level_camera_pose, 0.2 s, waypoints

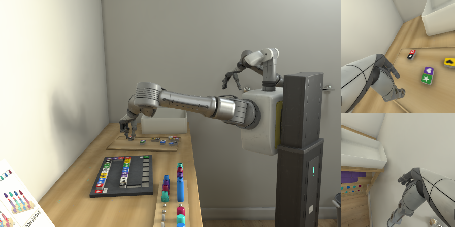R 402 288 2189, 0 100 0, -72 0 70, 104, tips 9 -10 133, 25 112 135, 7 113 135, -11 113 131. L -236 487 1739, 2 100 -1, 68 -2 -73, 20, tips 14 -25 134, 16 -76 136, 7 -47 80, -11 -43 71. Base. Camera 1349, 0 20 98, 100 2 0
R600572797500600500428500570104t500500500i500500500m500500500r500500500 L441622685502600499568498427020t500500500i500500500m500500500r500500500 B500500500

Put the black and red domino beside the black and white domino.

L440622702501600500586499448020i500501500
